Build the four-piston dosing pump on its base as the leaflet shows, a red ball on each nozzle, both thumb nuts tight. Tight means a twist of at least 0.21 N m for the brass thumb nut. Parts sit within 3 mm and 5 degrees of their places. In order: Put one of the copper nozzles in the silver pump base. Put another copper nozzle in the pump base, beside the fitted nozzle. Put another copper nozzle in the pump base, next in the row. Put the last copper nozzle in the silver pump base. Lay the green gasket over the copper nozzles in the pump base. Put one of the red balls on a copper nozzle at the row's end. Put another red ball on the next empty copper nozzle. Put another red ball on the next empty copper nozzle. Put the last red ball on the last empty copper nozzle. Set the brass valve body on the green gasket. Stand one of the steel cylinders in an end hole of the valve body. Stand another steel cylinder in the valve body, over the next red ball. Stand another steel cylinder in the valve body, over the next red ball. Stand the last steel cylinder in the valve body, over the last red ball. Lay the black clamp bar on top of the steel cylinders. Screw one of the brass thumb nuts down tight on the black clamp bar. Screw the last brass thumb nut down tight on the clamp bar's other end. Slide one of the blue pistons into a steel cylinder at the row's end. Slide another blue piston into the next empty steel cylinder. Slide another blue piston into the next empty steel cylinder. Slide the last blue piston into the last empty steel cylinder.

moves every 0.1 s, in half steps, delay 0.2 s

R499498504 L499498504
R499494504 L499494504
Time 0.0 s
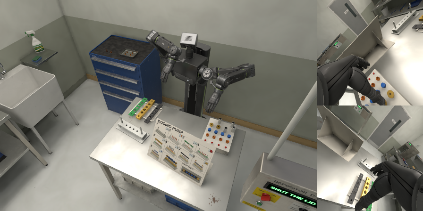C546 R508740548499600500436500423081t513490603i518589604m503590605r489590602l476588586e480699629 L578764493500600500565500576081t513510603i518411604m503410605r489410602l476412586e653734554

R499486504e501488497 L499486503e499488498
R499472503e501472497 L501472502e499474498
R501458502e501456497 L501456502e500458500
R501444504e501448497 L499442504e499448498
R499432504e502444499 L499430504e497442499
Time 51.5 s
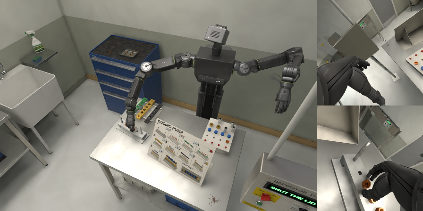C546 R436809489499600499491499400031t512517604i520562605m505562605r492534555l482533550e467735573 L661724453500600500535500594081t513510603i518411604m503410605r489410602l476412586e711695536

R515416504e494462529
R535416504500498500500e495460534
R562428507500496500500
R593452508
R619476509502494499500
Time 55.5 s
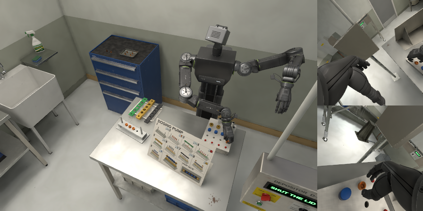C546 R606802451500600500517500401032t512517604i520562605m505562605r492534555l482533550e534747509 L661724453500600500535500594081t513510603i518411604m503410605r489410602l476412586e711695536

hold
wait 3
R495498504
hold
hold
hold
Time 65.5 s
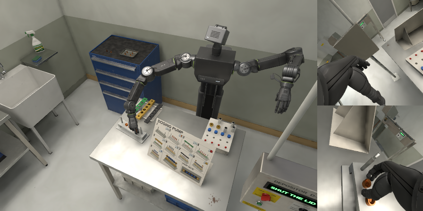C546 R443809484503600501517500401031t513518604i520561605m505561605r491534550l482533545e469741567 L661724453500600500535500594081t513510603i518411604m503410605r489410602l476412586e711695536

Rr500500502
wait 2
R501492502t500494500i500506500m500506500
R501484502t500490500i500510500m500510500
R501468502
R502450503
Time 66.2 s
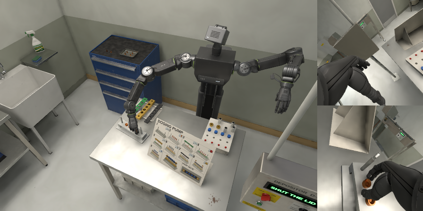C546 R443809484503600501517500401033t513516604i520562605m506562605r491534555l482533549e469741567 L661724453500600500535500594081t513510603i518411604m503410605r489410602l476412586e711695536

R501428504m500502500
R500410503
R504400505499496498500
R508398507500492500500
R521410515500482500500
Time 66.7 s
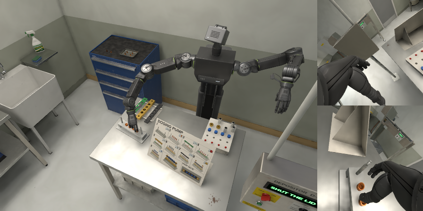C546 R443798484503600501517500401051t513507604i520571605m506571605r491534555l482533549e468737570 L661724454500600500535500594081t513510603i518411604m503410605r489410602l476412586e711695536

R535430524500472500500e494474522
R547454530499462498500e496480525
R553474535499456498500
R553492535500454500500
R548502532498454501500
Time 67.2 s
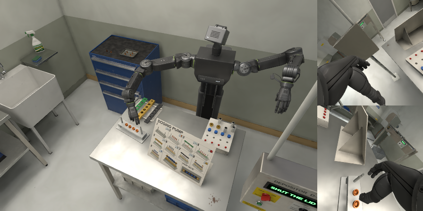C546 R447781487502600501530500405051t513507604i520571605m506571605r491534555l482533549e466731575 L661724453500600500535500594081t513510603i518411604m503410605r489410602l476412586e711695536

R543514528497456500500
R537524527499456498500
R535534524499458498500
R530542520500458500500
R529548519498458501500
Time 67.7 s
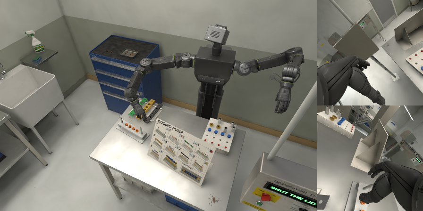C546 R457782493501600500559500419051t513507604i520571605m506571605r491534555l482533549e466731579 L661724454500600500535500594081t513510603i518411604m503410605r489410602l476412586e711695536

R526550518498458501500
R525550517498460501500
R522546516500462500500
R519540513500468500500
R516532511500474500500
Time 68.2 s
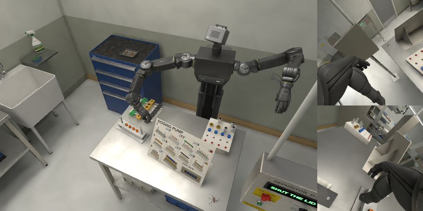C546 R462792496501600500580499440051t513507604i520571605m506571605r491534555l482533549e467735576 L661724453500600500535500594081t513510603i518411604m503410605r489410602l476412586e711695536

R512522509500482500500
R508514507500488500500
R505508504
hold
hold
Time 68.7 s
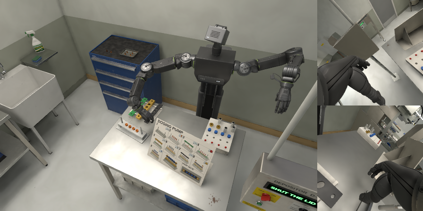C546 R465799498501600500589499455051t513507604i520571605m506571605r491534555l482533549e467737573 L661724453500600500535500594081t513510603i518411604m503410605r489410602l476412586e711695536

hold
B500500499
B500498491
B501494475
B501489459
B501486447
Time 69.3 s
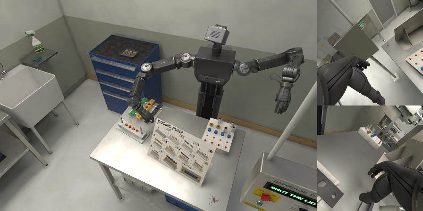C546 R465799500501600500589500455051t513507604i520571605m506571605r491534555l482533549e467738574 L660724453500600500536500593081t513510603i518411604m503410605r489410602l476412586e711695535

B501484438
B501483435
B501484438
B501486445
B501489457
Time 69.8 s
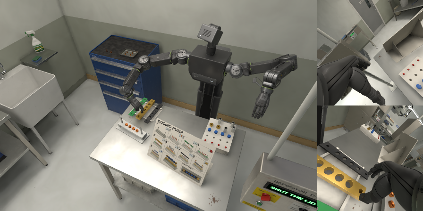C546 R443799531501600500578499438051t513507604i520571605m506571605r491534555l482533549e461738604 L624724446500600500554500584081t513510603i518411604m503410605r489410602l476412586e692695515

B501493473
B500497489
hold
hold
hold
